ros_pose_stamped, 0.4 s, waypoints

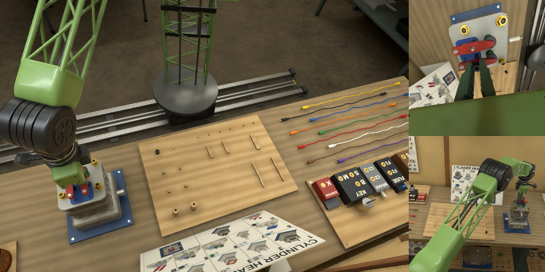R 1079 -280 231, 0 -1 -100, -94 -35 0, 13. Base. Camera 1339 -39 864, -53 9 -85, 4 100 9
pose: {position: {x: 1.0795, y: -0.2801, z: 0.2308}, orientation: {x: 0.821, y: -0.571, z: 0.002, w: 0.002}}
gripper: {position: 0.0131}
base: {forward: 0.0000, left: 0.0000, turn_left: 0.000}

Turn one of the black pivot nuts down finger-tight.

pose: {position: {x: 1.0788, y: -0.2790, z: 0.2298}, orientation: {x: 0.591, y: -0.807, z: 0.001, w: 0.001}}
gripper: {position: 0.0002}
base: {forward: 0.0001, left: -0.0001, turn_left: 0.000}
